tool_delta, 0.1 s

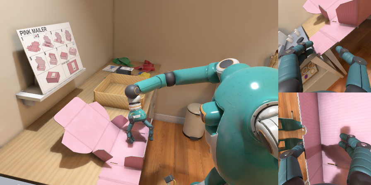R 54 597 717, 26 88 -39, -92 35 19, 79, tips 0 -49 146, 12 48 147, -12 46 145. L 42 608 436, -81 35 48, 59 50 63, 60, tips 0 39 146, 12 -38 147, -12 -38 147. Base. Camera 635, 3 44 90, 100 -7 0

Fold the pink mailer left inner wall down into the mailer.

R493505513504500501517t500501500i500500500m500534494 L482511501523499499499t500500500i500500500m500500500 B500500500
